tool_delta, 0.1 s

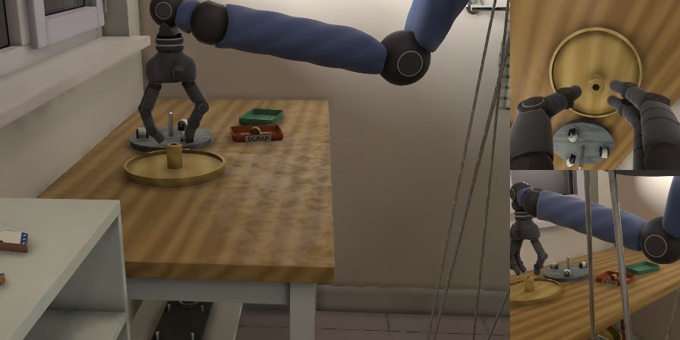R -185 382 1487, 0 100 0, -97 0 -26, 46, tips 0 -35 176, 15 34 178, -15 34 178. Base. Camera 1255, 0 30 95, 100 1 0

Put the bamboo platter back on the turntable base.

R500499502500500500499t500500500i500501500m500499500 B500500500
